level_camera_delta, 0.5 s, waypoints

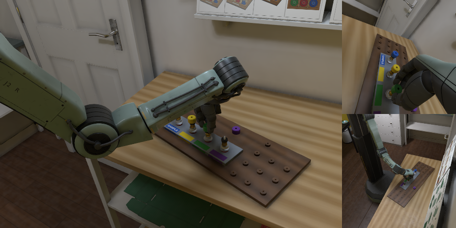R 45 584 764, 0 100 0, -28 0 96, 19, tips 18 37 148, 31 75 150, 8 75 149, -13 48 75. Base. Camera 1473, -7 57 82, 99 12 0

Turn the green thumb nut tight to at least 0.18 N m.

R500500500500592499485t503517495i498491497m499492497r500501494 B500500500
